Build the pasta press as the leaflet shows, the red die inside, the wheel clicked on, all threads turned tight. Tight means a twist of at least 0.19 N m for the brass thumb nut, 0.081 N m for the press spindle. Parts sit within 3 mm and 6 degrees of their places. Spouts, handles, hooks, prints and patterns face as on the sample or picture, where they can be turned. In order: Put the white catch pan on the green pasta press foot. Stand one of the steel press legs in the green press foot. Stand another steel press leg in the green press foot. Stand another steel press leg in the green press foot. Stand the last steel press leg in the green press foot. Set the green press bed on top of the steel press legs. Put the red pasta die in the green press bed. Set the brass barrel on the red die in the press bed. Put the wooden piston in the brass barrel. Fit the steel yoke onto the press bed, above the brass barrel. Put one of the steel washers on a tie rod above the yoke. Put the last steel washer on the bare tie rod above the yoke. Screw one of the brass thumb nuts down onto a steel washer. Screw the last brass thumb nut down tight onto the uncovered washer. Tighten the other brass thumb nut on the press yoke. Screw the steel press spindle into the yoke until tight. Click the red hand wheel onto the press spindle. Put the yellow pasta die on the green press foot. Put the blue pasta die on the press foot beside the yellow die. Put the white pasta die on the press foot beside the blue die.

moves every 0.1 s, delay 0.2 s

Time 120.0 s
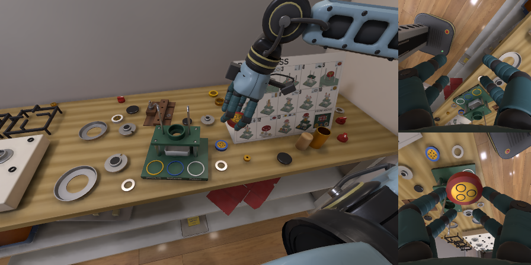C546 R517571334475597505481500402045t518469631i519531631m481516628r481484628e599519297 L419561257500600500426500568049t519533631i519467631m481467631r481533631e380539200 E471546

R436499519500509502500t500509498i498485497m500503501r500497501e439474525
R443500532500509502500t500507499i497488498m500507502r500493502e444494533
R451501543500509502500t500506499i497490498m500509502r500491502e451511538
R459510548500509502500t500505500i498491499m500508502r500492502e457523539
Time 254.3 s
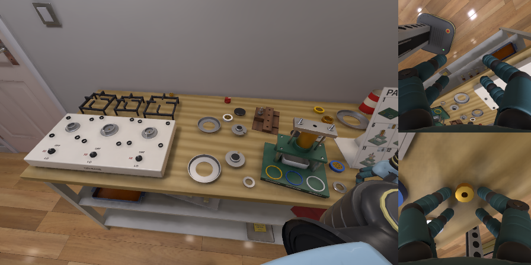C546 R655649323493600495562500421035t519474631i519526631m481525631r481475631e619557272 L418561258500600500426500568049t519533631i519467631m481467631r481533631e380539201 E471546

Rt500505500i500494500m500495500r500505500
Rt500505500i500494500m500495500r500505500
Rt500505500i500498500m500495500r500505500
Rt500510496i500483493m500485494r500515494
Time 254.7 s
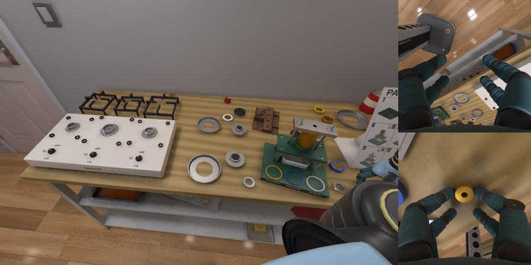C546 R655649323493600495562500421024t519480631i519520632m481520631r481480631e619557272 L418561258500600500426500568049t519533631i519467631m481467631r481533631e380539201 E471546

Rt500519491i500468483m500472486r500528485
Rt500522489i500463478m500470482r500530482
Rt500518492i500469484m500485491r500516491
Rt500511496i500478490m500494497r500506497
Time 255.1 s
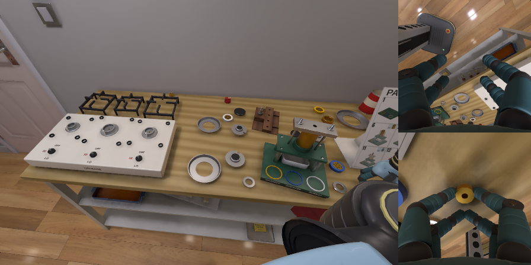C546 R655649323493600495562500421019t519483630i519518631m481505626r481495626e619557272 L418561258500600500427500568049t519533631i519467631m481467631r481533631e380539201 E471546

Rt500507498i500484494m500499500r500501500
Rm500499500
hold
hold
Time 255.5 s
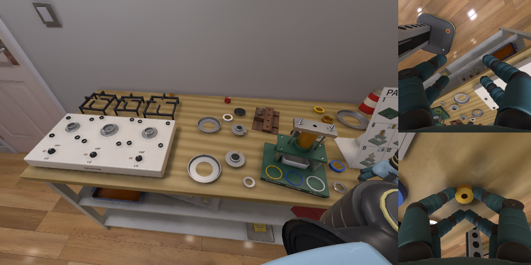C546 R655649323493600495562500421020t519481630i519518631m481507627r481494627e619557272 L418561258500600500427500568049t519533631i519467631m481467631r481533631e380539201 E471546

R499491499
R497482500500498500500
R493470502501488500500
R488463505500476500500e501487485
R483457509500465500500t500511496i500481492m500495497r500505497e501487487
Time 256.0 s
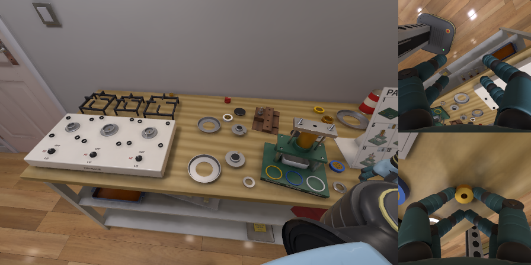C546 R654646323493600495563500422020t519481630i519518631m481507627r481493627e619555269 L418561258500600500426500568049t519533631i519467631m481467631r481533631e379539200 E471546

R479456512500460500500t500513495i500478491m500492496r500508496e500488488
R476456515500458500500t500515494i500475489m500489494r500511494e500488493
R475457516500457500500t500517493i500472486m500486493r500514493e499489493
R474457516500457500500t500519491i500469483m500484490r500517490e500492498
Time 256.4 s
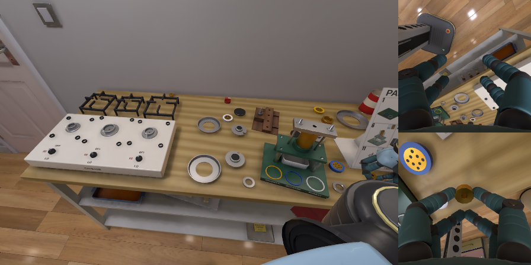C546 R649632326496600493588500453020t519482630i519518631m481506626r481494626e619550265 L418561258500600500426500568049t519533631i519467631m481467631r481533631e380539201 E471546

R473458516500457500500t500520491i500467482m500483489r500518489
R472459516500457501500i500468482r500517489
R472459516500457501500i500467481m500482489r500518489
R472459516500457501500
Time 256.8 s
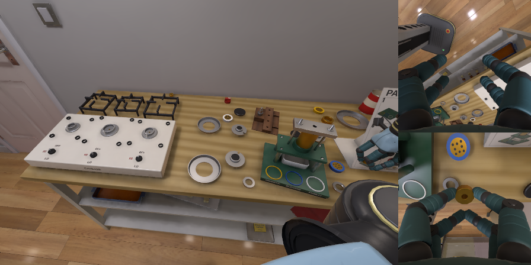C546 R640618332501600492600499502018t519483629i519518631m481505626r481495626e619548264 L418562258500600500426500568049t519533631i519467631m481467631r481533631e380539200 E471546

R472459516500457500500
R472459516500457501500e499499508
R473459516500458501500e499501511
R472459517500458501500e499503514
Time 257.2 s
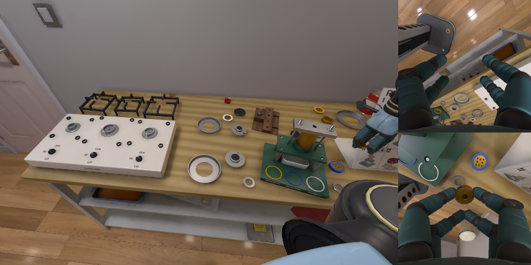C546 R631604338504600494586499551018t519483629i519517631m481505626r481495626e619545266 L419562258500600500426500568049t519533631i519467631m481467631r481533631e380540200 E471546

R472463517500459501500
R473475516500465501500
R477489513500473500500
R485498508500483500500
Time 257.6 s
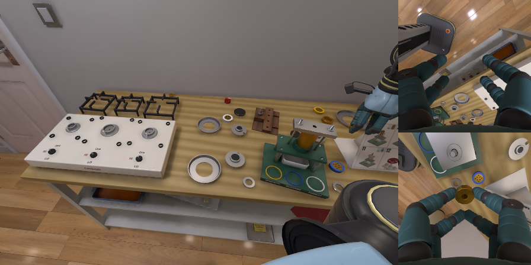C546 R621591345506600496551500586018t519483629i519517631m481505626r481495626e618546271 L418562258500600500426500568049t519533631i519467631m481467631r481533631e380540200 E471546

hold
hold
hold
hold
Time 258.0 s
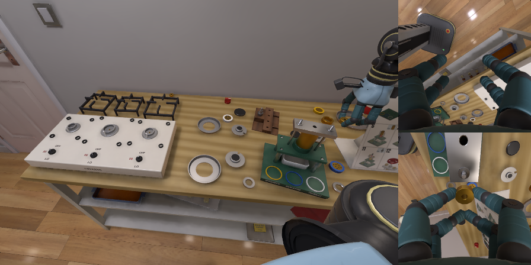C546 R617589348507600498533500595018t519483629i519517631m481505626r481495626e618546273 L419562257500600500426500568049t519533631i519467631m481467631r481533631e380540200 E471546

R491502501502500500500
R484505503503500500500
R485507503
R491506501t500517493i500469484m500485491r500515491
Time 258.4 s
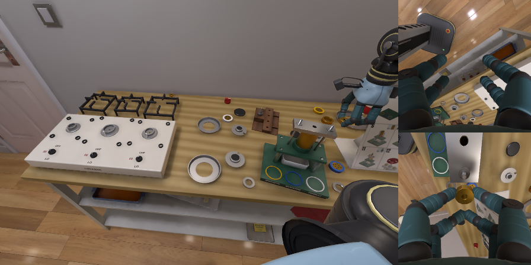C546 R615590348507600498533499594018t519483629i519517631m481505626r481495626e618546274 L418562258500600500426500568049t519533631i519467631m481467631r481533631e380540200 E471546

R497506499t500511496i500478490m500493496r500507496
R499506498t500507498i500484494m500499500r500501500
R500504498
Rt500509497i500483493m500497498r500503498
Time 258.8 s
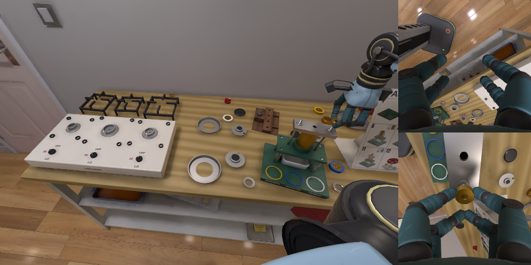C546 R612593349507600500533498594019t519482630i519518631m481506626r481494626e618546273 L419562257500600500427500568049t519533631i519467631m481467631r481533631e380540200 E471546

Rm500496498r500504498
hold
hold
R500503498
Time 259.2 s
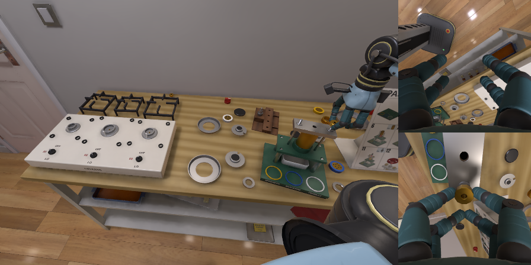C546 R612594349506600500533498594020t519481630i519518631m481507627r481494627e618546273 L418562258500600500426500568049t519533631i519467631m481467631r481533631e380540200 E471546

R500507498501504500500
R498507496501522500500
R497503494501543500500e500502500
R495500492500559500500t500511496i500481492m500495497r500505497e500503500
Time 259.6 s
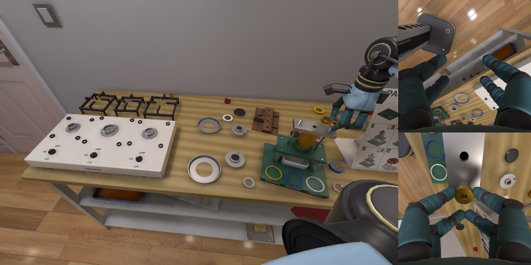C546 R612595349506600500535497593020t519481630i519518631m481507627r481494627e618546273 L419562258500600500427500568049t519533631i519467631m481467631r481533631e380540200 E471546

R493499493500565501500t500514495i500477489m500491495r500509495
R492499494500566500500t500516494i500473487m500487493r500513493
R491499495500566500500t500518492i500470484m500484491r500516491
R491499496500566500500t500520491i500467481m500482489r500518489
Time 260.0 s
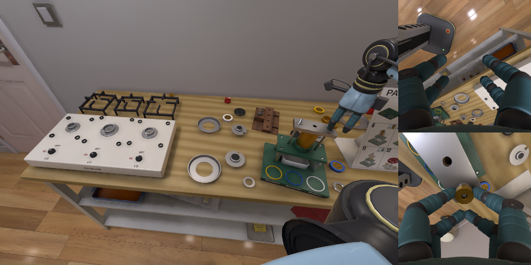C546 R611595347505600496586498551019t518482630i519517631m481506626r481494626e618546273 L419561257500600500427500568049t519533631i519467631m481467631r481533631e380539200 E471546

R491499498501566500500t500522490i500464478m500480487r500520487e500501501
R491499500501566500500e500502502
R492498501500566500500e500503502
R492498503500567500500
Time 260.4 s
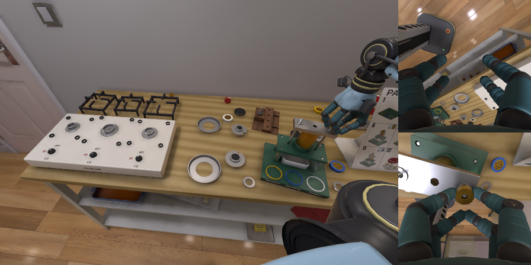C546 R608595346501600494597497475018t518483629i519517630m481505626r481495626e618546274 L419561257500600500427500568049t519533631i519467631m481467631r481533631e380539200 E471546

R493499504500567500500
R494499505501567500500t500520491i500465479m500481488
R496499506501566500500
R498498506500566500500e500502501
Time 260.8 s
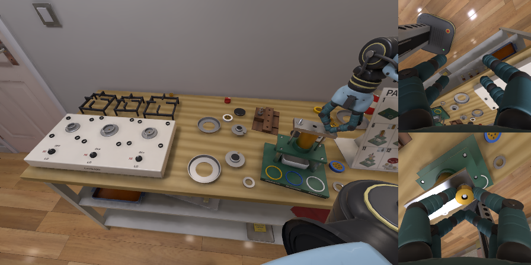C546 R605596348497600495550497413018t519483629i519517630m481505626r481495626e617546275 L418561257500600500427500568049t519533631i519467631m481467631r481533631e379539200 E471546

R499499507500566500500
R500499507500567500500
R502499506501567500500
R504498505501567500500
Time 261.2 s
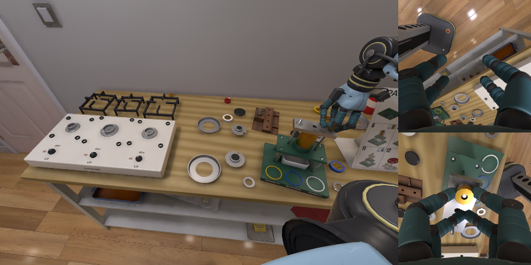C546 R605596351494600499474497404018t519483629i519517630m481506626r481495626e617546276 L418561257500600500426500568049t519533631i519467631m481467631r481533631e379539200 E471546

R505498504501566500500e500498499
R506499504500566500500e500500499
R507499502500566500500e500499499
R507499501500567500500e500498498
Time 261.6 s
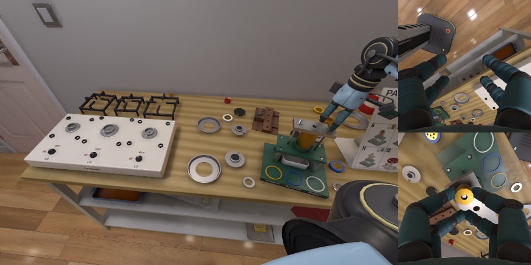C546 R607596353495600504413498451018t519483629i519517630m481506626r481495626e617545275 L418561257500600500426500568049t519533631i519467631m481467631r481533631e379540200 E471546

R507498499501567500500
R507498497501567500500
R507499496501567500500t500516493i500473486m500485491r500515491
R506499494500567500500t500506498i500490496m500495497r500505497e500497497
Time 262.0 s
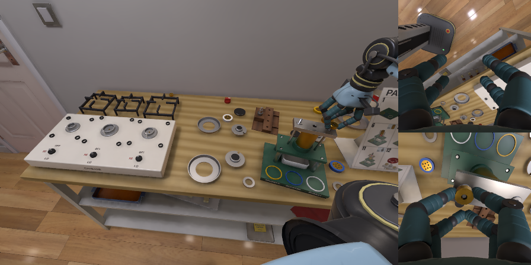C546 R609596354499600506404498528018t519482629i519517630m481506626r481495626e617543274 L418561258500600500426500568049t519533631i519467631m481467631r481533631e379539201 E471546

R505499493500563500500t500499500i500501500m500501500r500499500
R503499495500544500500t500497500i500503500m500503500r500497500
R501499496500523500500t500497500i500504500m500504500r500496500
R500499498
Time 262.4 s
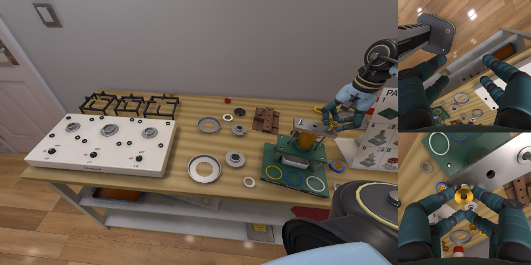C546 R612595352504600505451498587022t519480630i519518631m481507626r481494626e617542273 L419561258500600500427500568049t519533631i519467631m481467631r481533631e380539200 E471546

Rt500499500
Ri500502500m500508502r500492502
R500499499500496500500t500499501m500510504r500489504
R498499502500477499500i500502500m500510504r500489504
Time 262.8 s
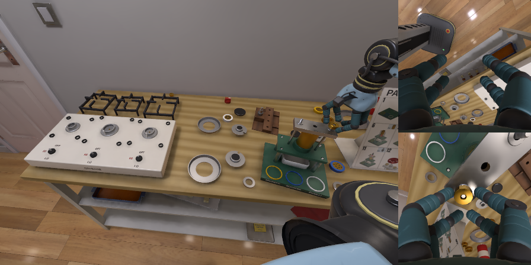C546 R612595352504600504462498592027t519478630i519521631m481511626r481490626e618542273 L419561258500600500427500568049t519533631i519467631m481467631r481533631e380539200 E471546

R496499504500455499500t500499501m500508503r500492503
R494499505500439499500e500505504
R492499505500433499500r500497501e500505504
R491499503501431499500e501507501
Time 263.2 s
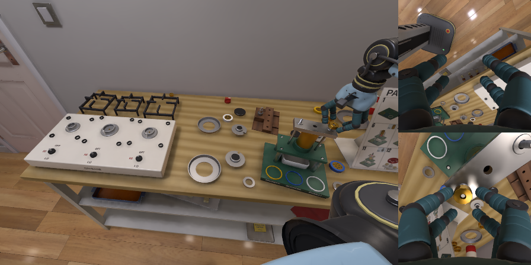C546 R611595353504600505434498576030t519476631i519523631m481521630r481479630e617542274 L419561258500600500427500568049t519533631i519467631m481467631r481533631e380539200 E471546

R490499501501430499500m500501500
R490499499501430499500r500499500
R490499497501431499500
R490499495501431499500
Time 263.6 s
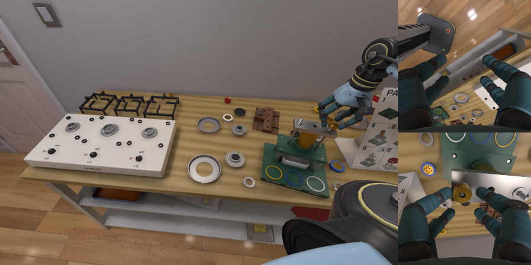C546 R608595354499600507400499503031t519476631i519524631m481523631r481477631e618544275 L419561257500600500427500568049t519533631i519467631m481467631r481533631e380539200 E471546

R491499493501431500500e501504498
R493499491501431500500e501506499
R495499490501431500500e501506499
R497499489500430500500e500503501
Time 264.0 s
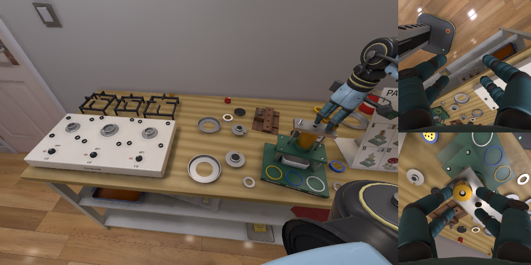C546 R605595353494600505430500429031t519476631i519524631m481524631r481476631e618545274 L419561258500600500426500568049t519533631i519467631m481467631r481533631e380539200 E471546

R499499488500430500500e500501501
R501499488500430500500e500501501
R503499488500431500500e500501501
R505499489500431500500e500502502
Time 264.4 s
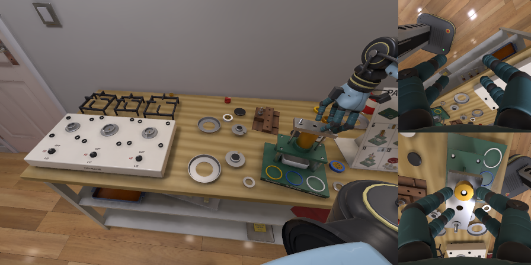C546 R604595350492600500505500400031t519476631i519524631m481524631r481476631e618545274 L419561258500600500427500568049t519533631i519467631m481467631r481533631e380539200 E471546

R507499491500431500500e500502501
R508499492500431500500e500502502
R509499494500431500500e500502501
R510499496500430500500e500501501
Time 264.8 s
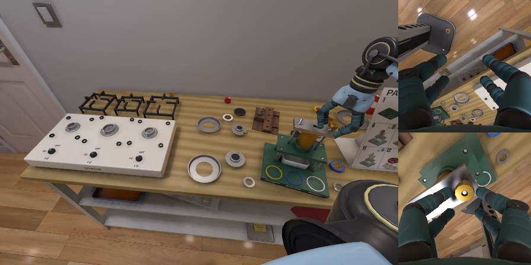C546 R606595346495600494577500436031t519476631i519524631m481524631r481476631e618546274 L419561258500600500427500568049t519533631i519467631m481467631r481533631e380539200 E471546

R511499498500430500500
R511499500500430500500
R510499501500431499500
R509499503500431499500e500501501
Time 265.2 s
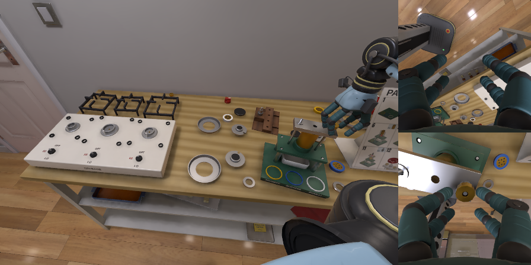C546 R609595346501600492599500514031t519476631i519524631m481524631r481476631e618546274 L419561258500600500427500568049t519533631i519467631m481467631r481533631e380539200 E471546

R507499505500431500500t500505500i500496500m500495500r500505500e500502501
R505499507500431500500e500503502
R504499508500434500500t500505500r500505500e500502501
R502499506500453500500t500504500i500496500m500496500r500505500
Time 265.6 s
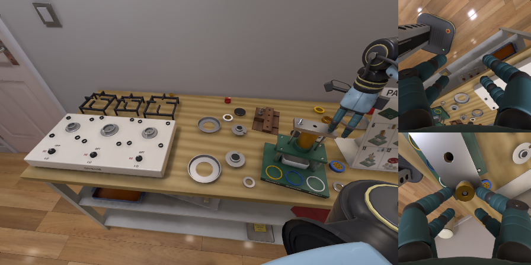C546 R613595347507600495557500582027t519479631i519522631m481522631r481478631e618546274 L419561258500600500426500568049t519533631i519467631m481467631r481533631e380539201 E471546

Rt500506498i500491497m500492497r500509497
Rt500518492i500474488m500475488r500525488
Rt500527485i500461476m500464476r500536476
Rt500526486i500463477m500472481r500528481
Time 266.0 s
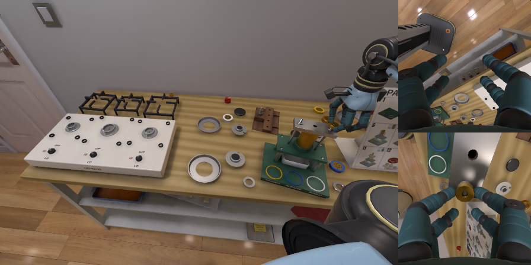C546 R613595350508600499509500600021t519482631i519520631m481514629r481487630e618547274 L419561258500600500426500568049t519533631i519467631m481467631r481533631e380539201 E471546

R500499498500504500500t500521490i500468483m500482490r500518489
R499499495500523500500t500514494i500476489m500490495r500510495
R498499492500545500500t500508497i500485495m500499500r500501500
R496499490500561500500i500486495r500501500e500500501
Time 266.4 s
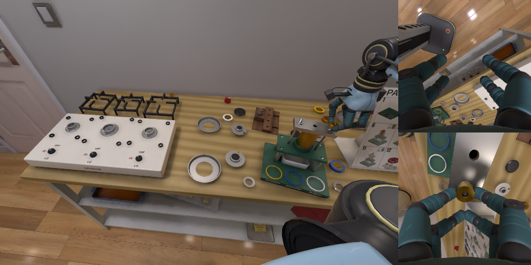C546 R613595349508600499512500599019t519483630i519519630m481506626r481495626e618546274 L419561258500600500427500568049t519533631i519467631m481467631r481533631e380539201 E471546

R494499490500567500500t500511496i500482493m500495498r500505498e500500500
R492499491500569500500t500514495i500478491m500490495r500509495e500501501
R491499493500570500500t500516494i500475489m500487494r500513493
R490499494500570500500t500518492i500471486m500485491r500515491
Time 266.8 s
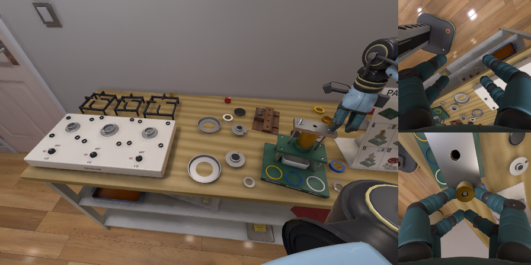C546 R612595347506600494573500569020t519483630i519519630m481506626r481494627e618546274 L419561257500600500427500568049t519533631i519467631m481467631r481533631e380539200 E471546

R490499496500569500500t500520491i500469484m500483490r500518489e500500500
R490499498500569500500t500521491i500468483m500482489e500501501
R490499501500569500500t500520491i500469483e500501500
R490499503500570500500i500469484m500483490
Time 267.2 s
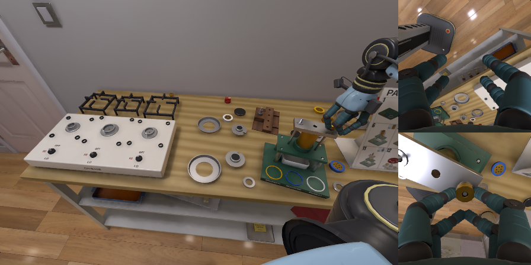C546 R609595345500600492600500493019t519483630i519518630m481505626r481495626e618546274 L419561257500600500426500568049t519533631i519467631m481467631r481533631e380539200 E471546

R491499504501570500500
R493499506501570500500e500499500
R495499507501570500500e500499500
R497499508500569500500t500519491i500470484m500484490r500516490e500500500
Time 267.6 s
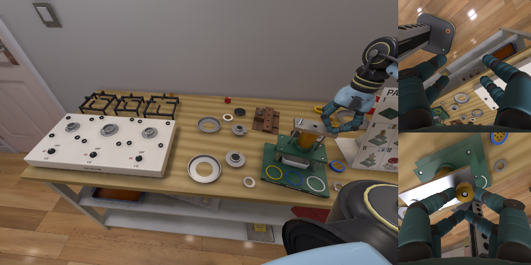C546 R605595347494600495562500422019t518483630i519518630m481505626r481495626e618545274 L419561257500600500426500568049t519533631i519467631m481467631r481533631e380539200 E471546

R499499508500569500500e500499500
R501499508500569500500e500499500
R503498508501570500500e500498499
R504498507501570500500e500498498
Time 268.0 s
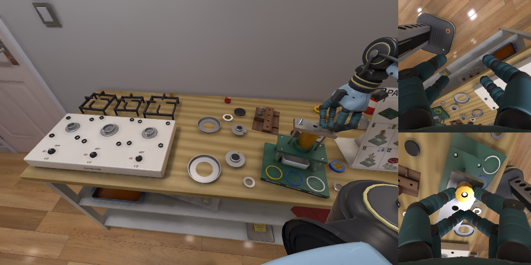C546 R604596351492600501484500401019t518483630i519518630m481505626r481495626e618545274 L419561257500600500426500568049t519533631i519467631m481467631r481533631e380539200 E471546

R506498506501570500500
R507499504501569500500
R509499503500569500500t500520491m500483490r500517489
R509499500500570500500e499496501
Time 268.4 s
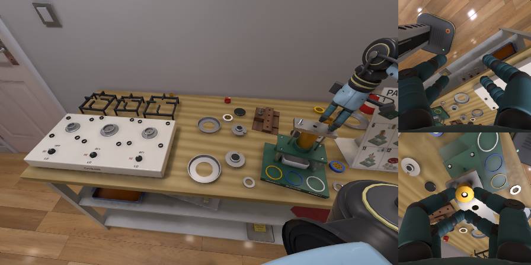C546 R606595354496600507416500445019t518483630i519518630m481505626r481495626e618544274 L419561257500600500426500568049t519533631i519467631m481467631r481533631e379539200 E471546

R510499498500570500500e500499499
R509498496501570500500
R508498494501569500500t500515494i500476489m500487493r500513493
R508498493501569500500t500505498i500492497m500495498r500505498
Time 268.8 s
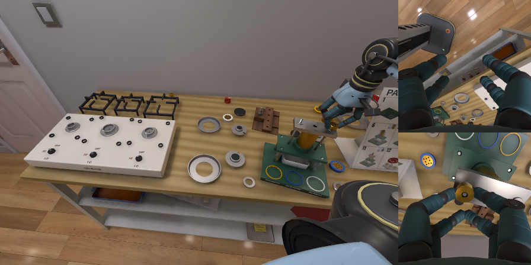C546 R610595354502600508403500525018t518483630i519518630m481505626r481495626e618543274 L419561258500600500427500568049t519533631i519467631m481467631r481533631e380539200 E471546

R506499491500566500500t500499500i500501500m500501500r500499500
R504499493500547500500t500497500i500503500m500503500r500497500e500500500
R502499495500525500500t500496500i500504500m500504500r500496500e500502501
R500499498
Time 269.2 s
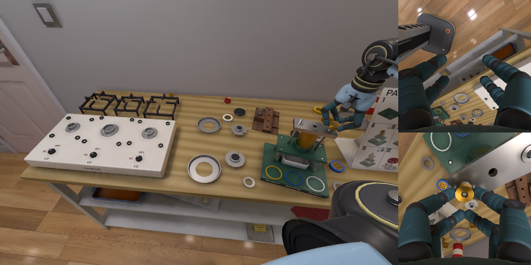C546 R613596352507600504450500587022t518481630i519520630m481507627r481493627e617541274 L419561258500600500426500568049t519533631i519467631m481467631r481533631e380539200 E471546

Rt500499500m500508501r500492501
Rt500499501m500510503r500489503
R500499499500496500500i500501501m500511504r500489504
R498499501500477500500t501499501m500508503r500492503
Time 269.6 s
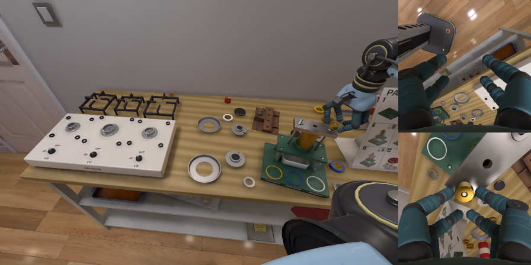C546 R613595352508600503462500593028t518478630i519523630m481513627r481487627e617542274 L419561258500600500426500568049t519533631i519467631m481467631r481533631e380539200 E471546

R496499504500455500500m500506502r500495502
R493499505500438500500t500499500r500497501
R492499505500432500500e501505500
R491499503500431500500e501506500
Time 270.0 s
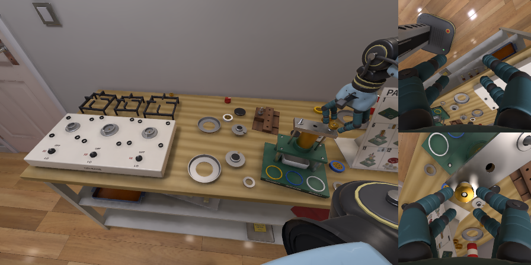C546 R612595353506600506435500576031t519477631i519524631m481522631r481478631e617542274 L419561258500600500427500568049t519533631i519467631m481467631r481533631e380539201 E471546

R490499501500431500500r500499500e501506500
R490499499500431500500e501505499
R489499497500430500500
R490500495500430500500
